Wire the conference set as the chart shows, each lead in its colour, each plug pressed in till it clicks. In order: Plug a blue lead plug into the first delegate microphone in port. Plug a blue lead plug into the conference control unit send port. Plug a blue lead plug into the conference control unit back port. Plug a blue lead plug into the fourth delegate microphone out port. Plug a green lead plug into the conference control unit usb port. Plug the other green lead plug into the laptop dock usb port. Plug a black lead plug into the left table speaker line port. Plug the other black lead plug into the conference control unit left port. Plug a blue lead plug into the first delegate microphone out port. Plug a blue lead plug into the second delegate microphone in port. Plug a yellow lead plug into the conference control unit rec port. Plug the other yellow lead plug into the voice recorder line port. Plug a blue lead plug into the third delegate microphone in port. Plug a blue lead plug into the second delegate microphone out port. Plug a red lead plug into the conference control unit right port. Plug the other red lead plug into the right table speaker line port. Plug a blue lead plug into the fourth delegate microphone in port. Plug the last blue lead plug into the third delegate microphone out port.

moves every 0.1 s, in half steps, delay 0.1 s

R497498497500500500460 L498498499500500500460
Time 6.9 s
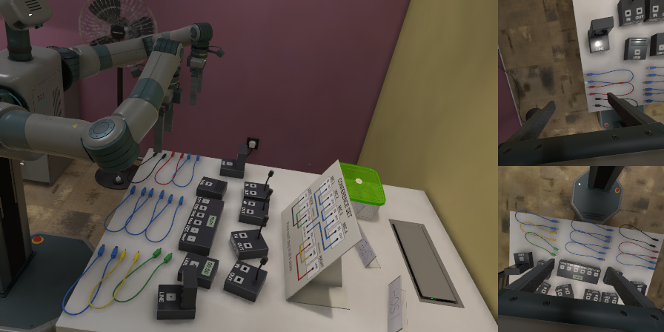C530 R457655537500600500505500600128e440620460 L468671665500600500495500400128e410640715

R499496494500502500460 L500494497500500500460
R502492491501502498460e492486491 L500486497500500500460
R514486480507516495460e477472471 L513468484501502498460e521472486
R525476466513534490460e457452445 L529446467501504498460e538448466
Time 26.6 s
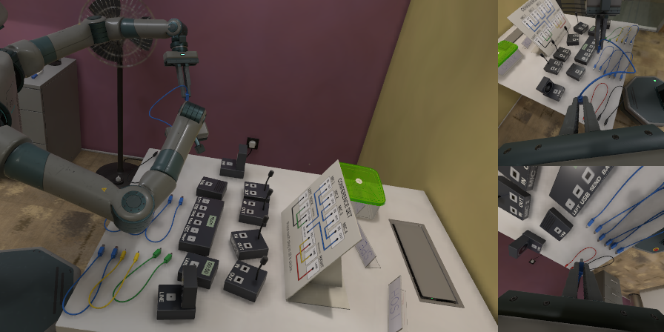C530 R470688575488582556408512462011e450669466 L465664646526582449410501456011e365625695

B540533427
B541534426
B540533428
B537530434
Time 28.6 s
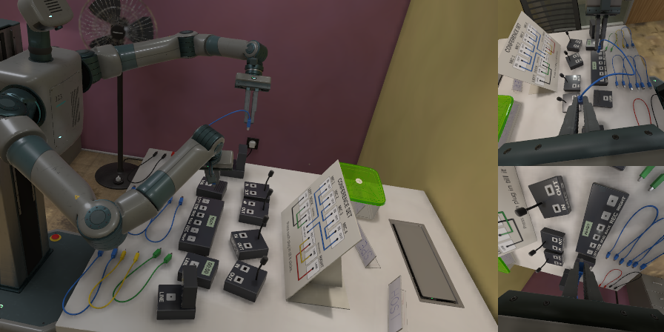C530 R499688541511582556401511503011e437669449 L524664607503582443400500496011e453625693

R463574504502516520500 L511552499
R462600505502514517500 L511562499
R467610506502508510500 L509562502
R476598504 L503548500
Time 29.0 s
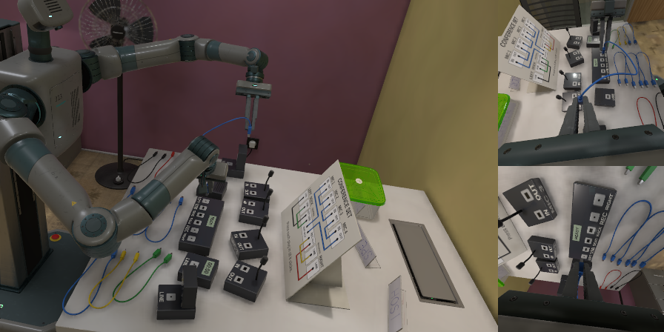C530 R494700542508583556401502511011e433676448 L526672607502582443400500496011e454629693

R486576501 L500532500e501512498
R492546501 L497516500
R494526501 L497506500
hold
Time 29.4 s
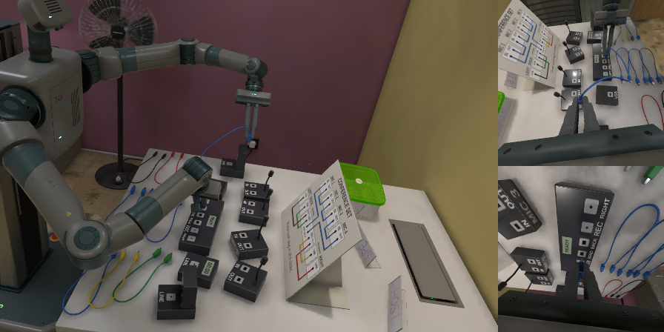C530 R491715542507582556401500512011e429684447 L526680608503582443400500496011e454632693

hold
hold
R498498499
hold
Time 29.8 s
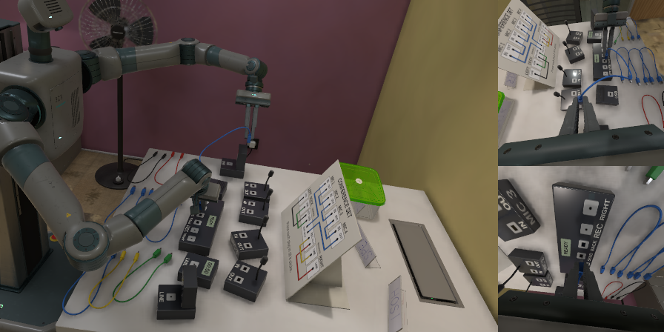C530 R491717543507582556401500512011e428685447 L526680608503582443400500496011e454632693

L498498499
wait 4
R498498499
L497498497
hold
hold
hold
R500506497
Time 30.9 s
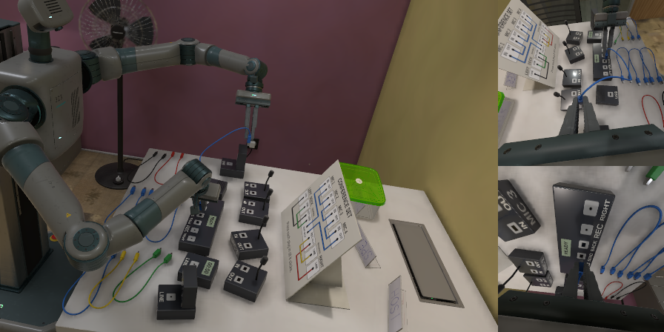C530 R491716542507582556401500512011e428685447 L526680607503582443400500496011e454632693

R501512498
R501514498
R500512500500502500500
R498510499
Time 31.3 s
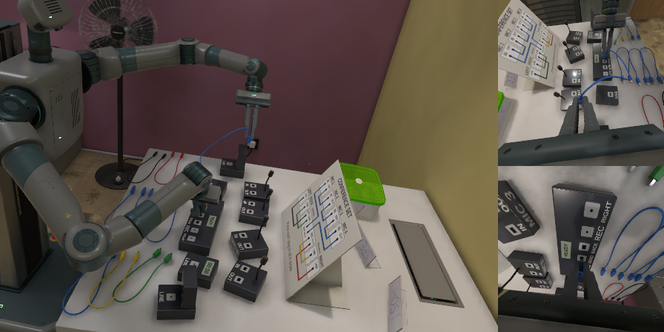C530 R492719542507582556401500512011e428686447 L526680607503582443400500496011e454632693

R498510499
R498510499
R498510499
hold
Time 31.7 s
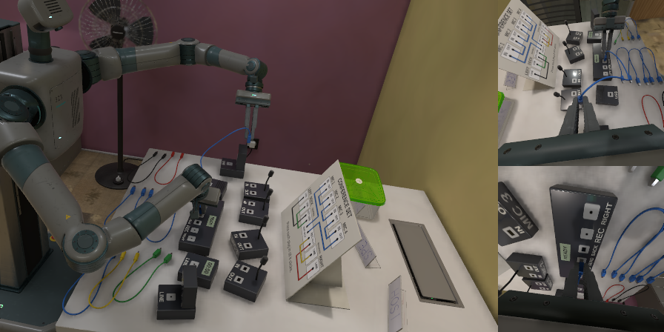C530 R492721542507582556401500513011e427687447 L526680607503582443400500496011e454632693

hold
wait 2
R498506499
R498510499
R498514499
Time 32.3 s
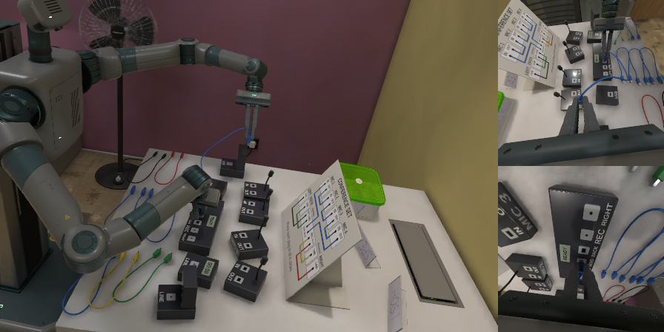C530 R492721542507582557401500513011e427687447 L526680607503582443400500496011e454632693

R498518499
R498520499
R498522499
hold
